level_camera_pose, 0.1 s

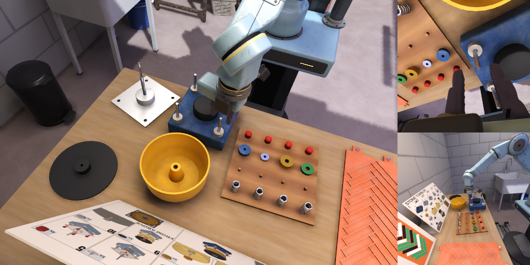R 80 469 376, 0 100 0, -80 0 60, 32. Base. Camera 605, 2 82 58, 100 -3 0
R520617344500600500420500560032 B500500500

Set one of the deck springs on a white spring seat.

R522617334500600500429500570027
